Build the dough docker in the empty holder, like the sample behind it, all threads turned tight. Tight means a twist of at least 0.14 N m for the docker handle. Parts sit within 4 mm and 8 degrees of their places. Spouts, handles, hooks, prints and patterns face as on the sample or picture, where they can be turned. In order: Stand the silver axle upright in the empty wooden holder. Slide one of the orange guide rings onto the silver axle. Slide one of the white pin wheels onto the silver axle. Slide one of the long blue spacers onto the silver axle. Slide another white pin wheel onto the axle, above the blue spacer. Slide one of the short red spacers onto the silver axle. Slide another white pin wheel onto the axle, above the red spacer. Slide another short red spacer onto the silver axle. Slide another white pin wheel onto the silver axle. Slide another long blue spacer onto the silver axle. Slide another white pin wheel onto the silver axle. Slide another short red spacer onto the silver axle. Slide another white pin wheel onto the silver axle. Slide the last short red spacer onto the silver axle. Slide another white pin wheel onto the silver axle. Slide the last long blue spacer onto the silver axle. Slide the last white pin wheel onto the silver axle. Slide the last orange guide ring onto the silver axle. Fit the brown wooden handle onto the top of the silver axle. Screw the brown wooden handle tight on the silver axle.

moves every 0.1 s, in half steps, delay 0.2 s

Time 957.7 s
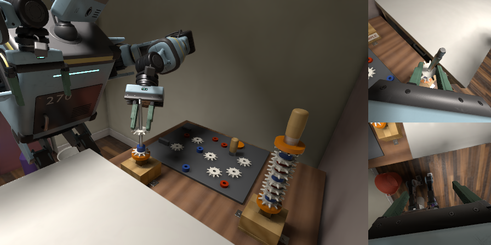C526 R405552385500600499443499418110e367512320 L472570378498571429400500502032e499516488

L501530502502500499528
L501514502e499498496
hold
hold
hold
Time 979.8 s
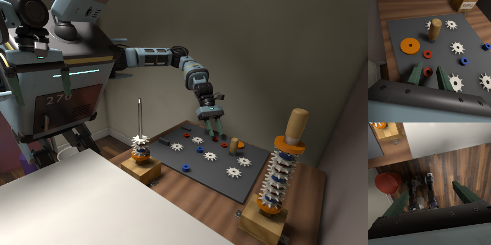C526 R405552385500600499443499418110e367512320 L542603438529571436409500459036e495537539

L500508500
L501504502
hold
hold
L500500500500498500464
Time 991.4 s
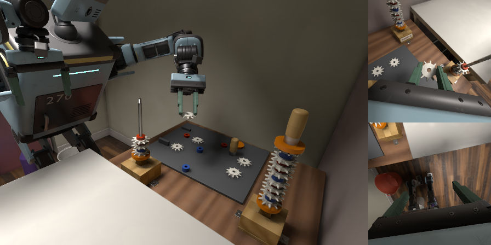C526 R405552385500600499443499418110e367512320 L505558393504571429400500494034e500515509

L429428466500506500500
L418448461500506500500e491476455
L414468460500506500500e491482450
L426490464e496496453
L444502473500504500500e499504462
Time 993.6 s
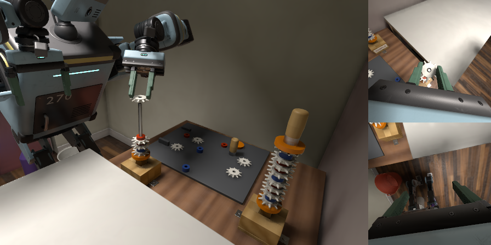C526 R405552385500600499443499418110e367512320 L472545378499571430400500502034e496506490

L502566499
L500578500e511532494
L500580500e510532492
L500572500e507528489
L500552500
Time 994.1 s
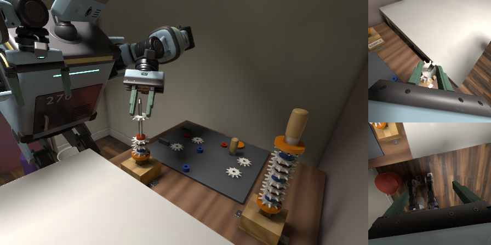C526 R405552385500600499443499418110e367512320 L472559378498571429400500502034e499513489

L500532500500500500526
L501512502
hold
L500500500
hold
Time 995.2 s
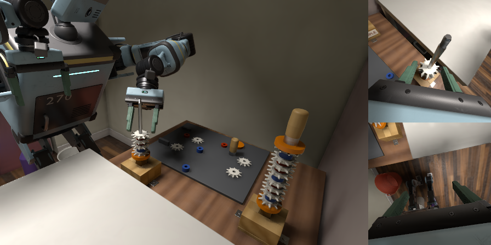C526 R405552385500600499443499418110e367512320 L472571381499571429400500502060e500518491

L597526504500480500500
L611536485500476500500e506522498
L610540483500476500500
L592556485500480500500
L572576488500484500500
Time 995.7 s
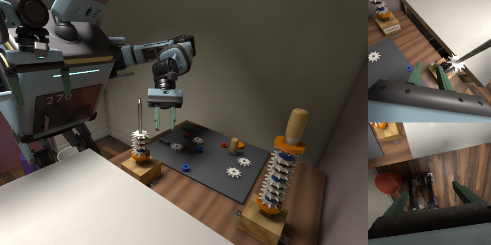C526 R405552385500600499443499418110e367512320 L492574388509571430401500487036e502521501

L542592494500490500500e507550483
L516594497e505548483
L502572499
L500542500
L500518500
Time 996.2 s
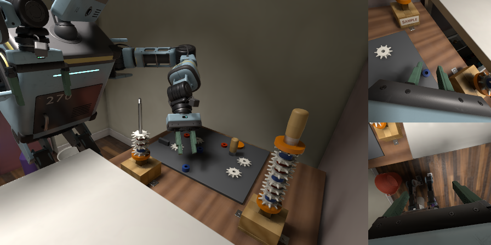C526 R405552385500600499443499418110e367512320 L508594385517571432403500476036e503532497

L500510500
L500506500
hold
hold
hold
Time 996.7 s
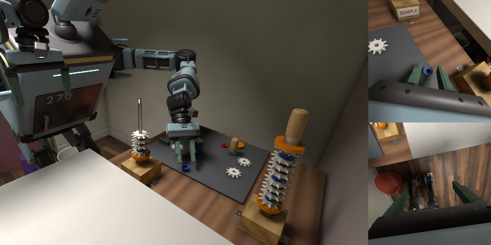C526 R405552385500600499443499418110e367512320 L508601385517571431403500476036e504537496

hold
L500512500
L502524499
L502526499
L502522499
L502514499
L500508500
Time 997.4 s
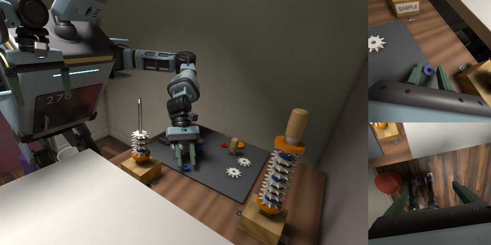C526 R405552385500600499443499418110e367512320 L508605385517571431403500476036e504539495

hold
hold
L500500500500500500464
hold
hold
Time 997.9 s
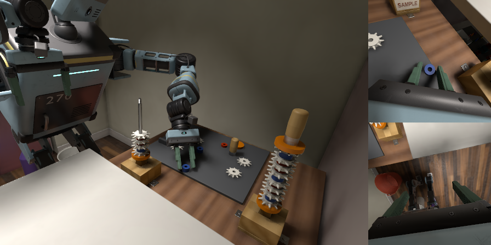C526 R405552385500600499443499418110e367512320 L508607385517571431403500476036e504541495

hold
hold
hold
L500488500
L499470498500502500500e500472500
L496442499500504500500e499454504
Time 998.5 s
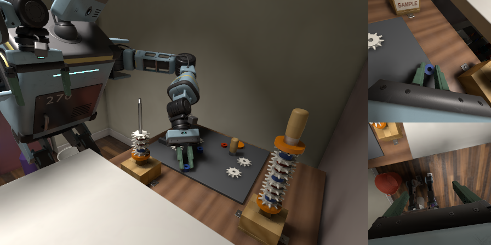C526 R405552385500600499443499418110e367512320 L508606385517571431403500476023e504541495

L490422497500508500500e498446505
L482408498500508500500e496442508
L475402496500510500500e493442509
L470400493500510500500e490440508
L468400492500510500500
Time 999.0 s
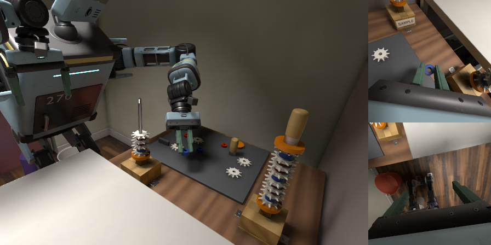C526 R405552385500600499443499418110e367512320 L506588385514571430402500481023e503530497

L466400493500508500500
L468402494500508500500
L468402494500510500500
L468402494500510500500e485456495
L461404492500510500500e483452493
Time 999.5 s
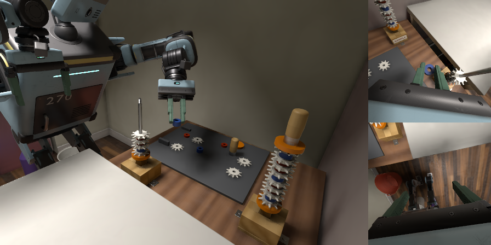C526 R405552385500600499443499418110e367512320 L498563383509570430401500488023e500516498

L452412489500510500500
L434436487500510500500
L418460484500510500500
L423486485500508500500
L441502489500506500500
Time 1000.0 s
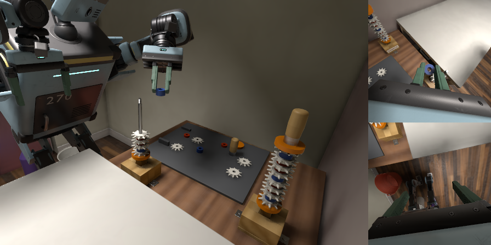C526 R405552385500600499443499418110e367512320 L483539381501571429400500498023e496505496

L468512494e503510484
L489514498e510522492
L500512500
L500506500
L498504501
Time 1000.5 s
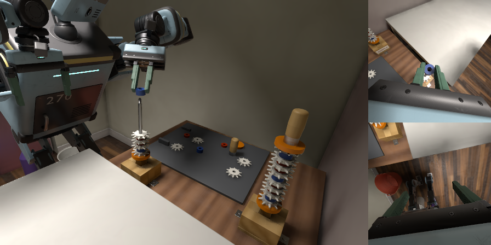C526 R405552385500600499443499418110e367512320 L473540378499571429400500502023e495504491

hold
hold
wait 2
L499504498
L499508496
L499514496
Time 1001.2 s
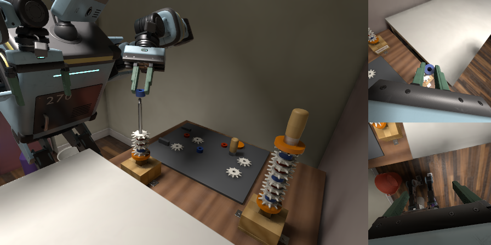C526 R405552385500600499443499418110e367512320 L472541379499571429400500502023e496505491

L499518496
L499520498
L500524500
L500532500
L500544500
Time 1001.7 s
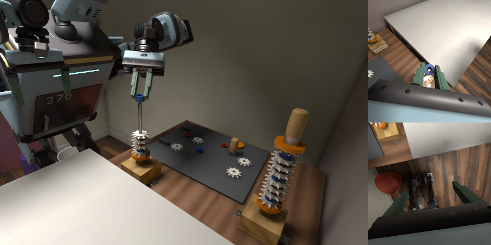C526 R405552385500600499443499418110e367512320 L472545378499571429400500502023e496507490

L500562500
L500574500e509526495
L502574499
L500564500
L500546500
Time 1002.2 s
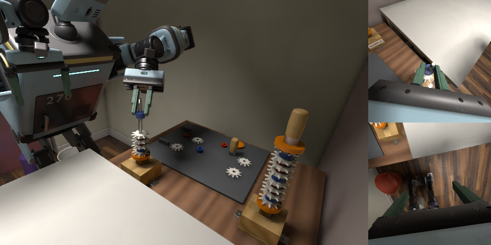C526 R405552385500600499443499418110e367512320 L472556378499571429400500502023e498512489

L500528500500500500513
L500512500
hold
hold
hold
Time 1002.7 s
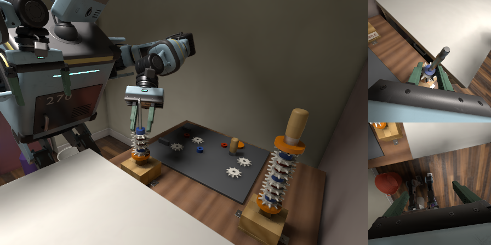C526 R405552385500600499443499418110e367512320 L472569378499571429400500502036e500518488

hold
L501496515
L501490534
L508486561500498500500e502490561
L518488581500494500510e501494582
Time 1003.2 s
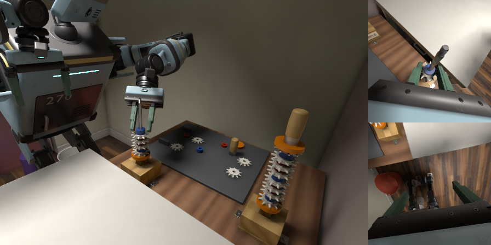C526 R405552385500600499443499418110e367512320 L472569379499571429400500502036e500518489

L540506585500486500500e501506593
L562526582502478499500e499520589
L577538575503474501500e497528584
L580540572501472502500e494536574
L580542572500470500500e490534575
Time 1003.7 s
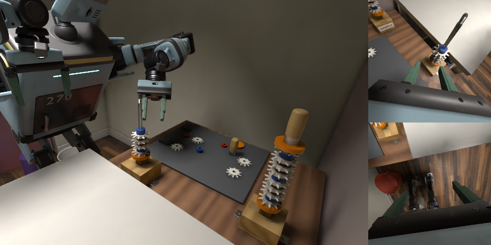C526 R405552385500600499443499418110e367512320 L481569398506570429400500492046e501519510

L582542571500470500500e486532570
L582540571500472500500e483530565
L582540571502472499500
L580544572502470499500
L579546568500470500500
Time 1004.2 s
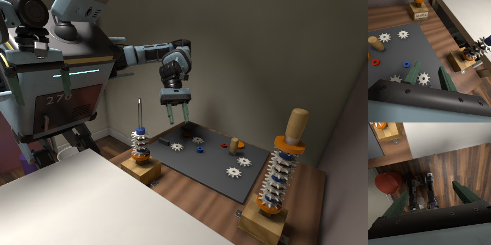C526 R405552385500600499443499418110e367512320 L503580417524570433406500466046e498527530

L564560556500470500500
L545570539500472500500e498526507
L526556521500480500500
L509534507500488500500
L501518502
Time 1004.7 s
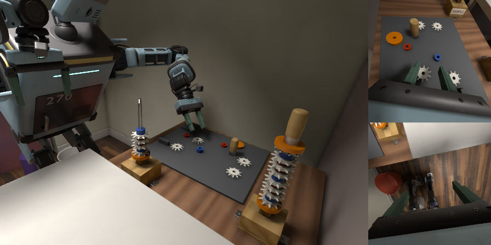C526 R405552385500600499443499418110e367512320 L521595433541571442418500442046e494536539

L500512500
L502506499500498500500
hold
hold
hold
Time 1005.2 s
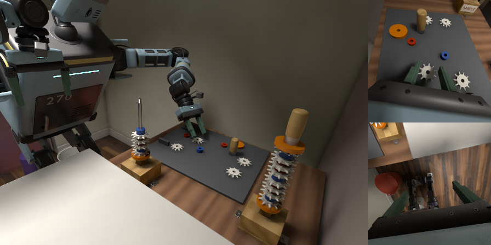C526 R405552385500600499443499418110e367512320 L522601434544571445422499438046e495539538

hold
L500512500
L501524502502498499500
L501528502
L502522499
L500514500
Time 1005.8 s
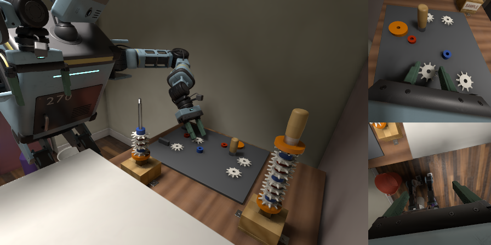C526 R405552385500600499443499418110e367512320 L523603434544571445422500437046e495540538

L500508500
hold
hold
L500500500500500500460
L500500500500500500460
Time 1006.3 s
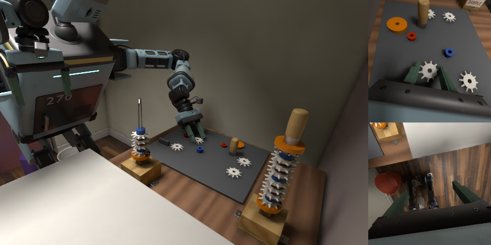C526 R405552385500600499443499418110e367512320 L523607434545571446423500437046e496541537

L500502500500500500460
hold
hold
L500504500500500500500
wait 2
L500488500500502500500
L497470499500506500500
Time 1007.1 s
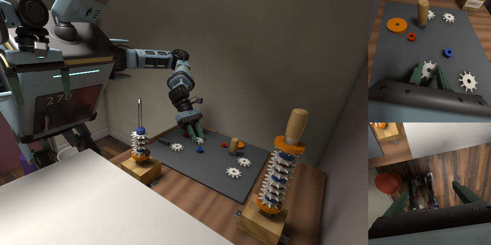C526 R405552385500600499443499418110e367512320 L523606434545571445423500437032e496542537

L490438489500512500500e496468506
L479416478500518500500e498454501
L467408461500520500500
L454416448500522500500
L450416441500522500500
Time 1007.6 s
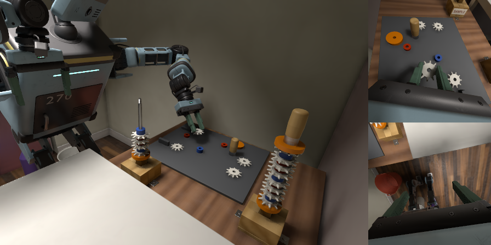C526 R405552385500600499443499418110e367512320 L521594432540570442418500443032e495535538

L447418440500520500500e511454460
L447418438500520500500e510448456
L447418438500522500500e508450455
L447420440500522500500e504452452
L447418440500522500500e502452451
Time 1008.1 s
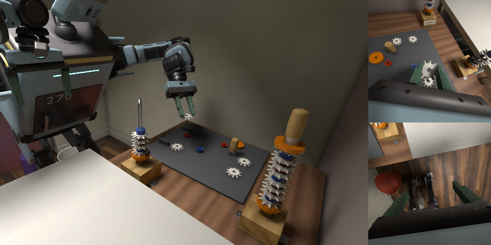C526 R405552385500600499443499418110e367512320 L506570415527571435408500462032e497524529

L447418440500520500500e500454445
L447420440498520501500e498458446
L447422438498522501500e495458443
L443428435500522500500e498472435
L437444429500522500500e503490423
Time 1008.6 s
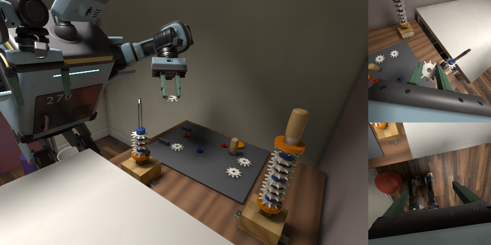C526 R405552385500600499443499418110e367512320 L491548399514571431402500481032e498511515

L433464424500522500500
L442486431498518501500
L454500446498512501500
L475510471498508501500
L490514489
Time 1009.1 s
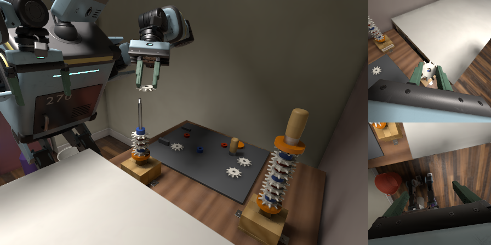C526 R405552385500600499443499418110e367512320 L475538381501571429400500499032e497507495

L499512498
L499508498
hold
L500502500
hold
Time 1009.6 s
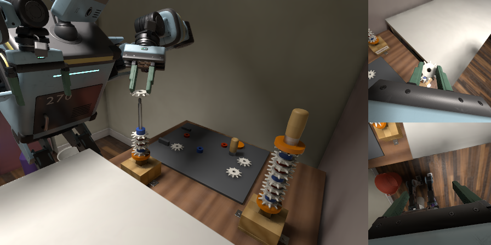C526 R405552385500600499443499418110e367512320 L472540378499570429400500502032e497508491

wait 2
L497506499
L497512499
L497516499
L500518500
L500524500
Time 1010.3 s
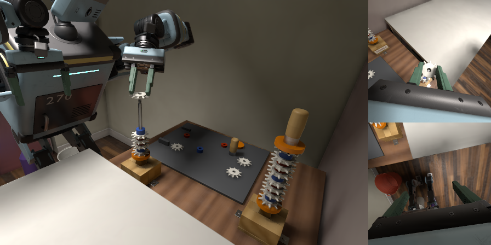C526 R405552385500600499443499418110e367512320 L472542378499570429400500502032e497508490

L500528500
L500544500e504510499
L500560500
L500572500
L502574499
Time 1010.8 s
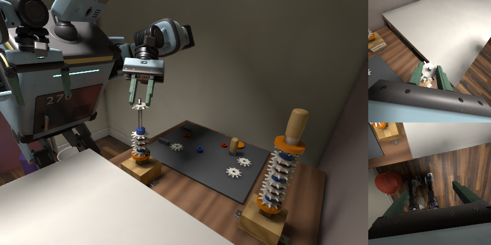C526 R405552385500600499443499418110e367512320 L472551378499570429400500502032e498511490

L500558500
L500534500502500499528
L500514500
L500504500500500500500
hold
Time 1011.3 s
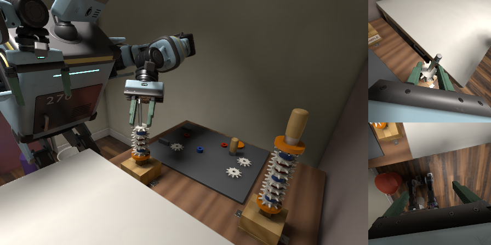C526 R405552385500600499443499418110e367512320 L472565378499571429400500502045e500518489

hold
hold
L501496515
L501492534e501490534
L505488564500498500500e502486565
L513490586500496500476
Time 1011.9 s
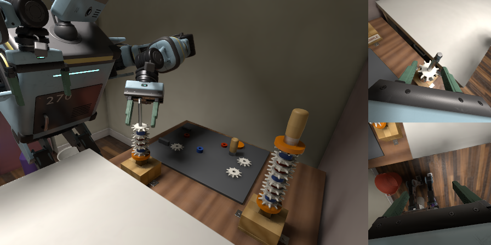C526 R405552385500600499443499418110e367512320 L472565379499571429400500502060e500519490

L531508595500492500500
L549530591500488500500
L558544588503484501500e492530598
L562548586503482501500e485530596
L561546585500484500500e478538590
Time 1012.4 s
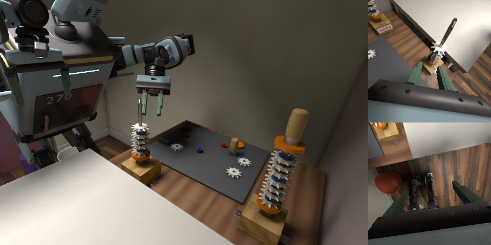C526 R405552385500600499443499418110e367512320 L479566400503570429400500496036e501521513

L561548585500484500500e473538592
L561548585500482500500
L561548585500482500500
L561548585502484499500
L560552581502484499500
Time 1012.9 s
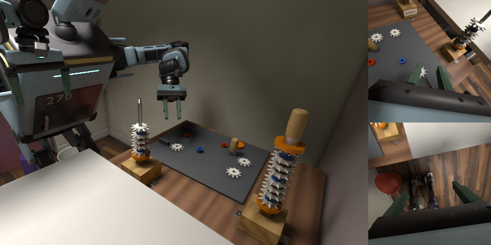C526 R405552385500600499443499418110e367512320 L496579423514570430402500480036e495530538

L548564566500482500500
L536574549500482500500e480518528
L520558527500488500500
L508536510500494500500
L501520502500496500500
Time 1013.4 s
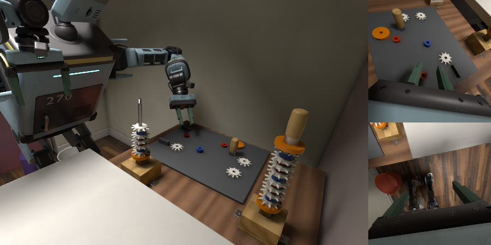C526 R405552385500600499443499418110e367512320 L509593441523571433406500467036e486539553

L500510500
L500506500
hold
hold
hold
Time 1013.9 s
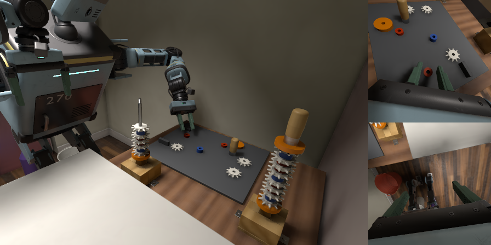C526 R405552385500600499443499418110e367512320 L511601443527570434408500462036e486540553

hold
L499512498
L499524498
L500528500
L503522501
L501514502
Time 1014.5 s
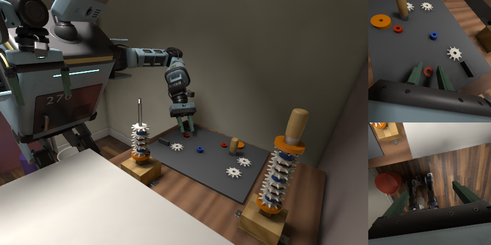C526 R405552385500600499443499418110e367512320 L510603443527571434407500462036e486541552

L500508500
hold
hold
L500500500500500500464
hold
